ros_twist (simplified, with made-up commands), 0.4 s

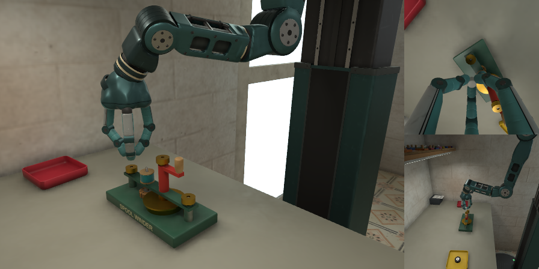R 443 -77 121, 0 0 -100, -65 76 0, 12, tips 0 -13 151, 12 7 151, -13 8 152. Base. Camera 628 484 340, -51 -80 -31, -84 54 0

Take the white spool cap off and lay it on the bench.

twist: {linear: {x: 0.126, y: -0.140, z: -0.149}, angular: {x: 0.00, y: 0.00, z: -0.27}}
gripper: {position: 0.000}
thumb: {thumb_x: 0.000, thumb_y: -0.005, thumb_z: 0.000}
index: {index_x: 0.006, index_y: 0.003, index_z: 0.003}
middle: {middle_x: -0.005, middle_y: 0.003, middle_z: 0.003}
cmd_vel: {linear: {x: 0.000, y: 0.000}, angular: {z: 0.000}}
